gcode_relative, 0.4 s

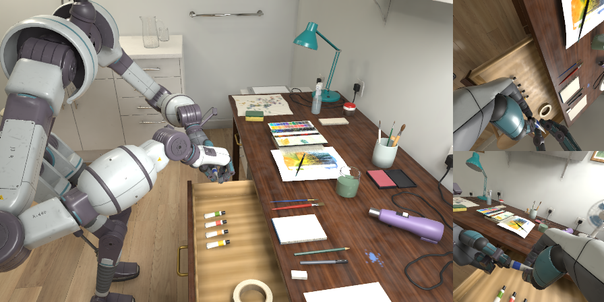R 526 -265 231, 9 31 -95, 99 11 13, 2, tips 21 45 153, 29 69 155, 6 67 154. L 515 -198 221, 11 -99 0, -25 -3 97, 0, tips 21 -42 153, 24 -70 155, 9 -54 85. Camera 461 -1158 863, 9 85 -51, 99 -11 0

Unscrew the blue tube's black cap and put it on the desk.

T1 G91 G1 X0.0 Y0.0 Z0.0 A0.0 B0.0 C0.0 S0.0
T2 G91 G1 X-0.1 Y-0.3 Z0.6 A-0.5 B3.5 C0.0 S0.0
T2 M100 (thumb) 1.9 -8.5 -3.6
T2 M100 (index) 2.1 8.2 -4.0
T2 M100 (middle) 0.0 -0.6 -4.9
